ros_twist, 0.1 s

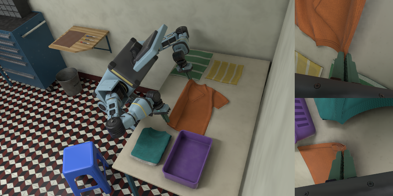R 468 -246 852, 40 -6 -91, -91 1 -40, 3. L 470 201 851, 40 -1 -92, -92 0 -40, 3. Base. Camera 952 -1165 2118, -39 59 -70, 89 43 -13

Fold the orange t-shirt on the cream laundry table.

right_twist: {linear: {x: -0.083, y: -0.003, z: -0.086}, angular: {x: 0.02, y: 0.22, z: 0.01}}
right_gripper: {position: 0.000}
left_twist: {linear: {x: -0.084, y: -0.005, z: -0.088}, angular: {x: 0.00, y: 0.23, z: 0.00}}
left_gripper: {position: 0.005}
cmd_vel: {linear: {x: 0.000, y: 0.000}, angular: {z: 0.00}}
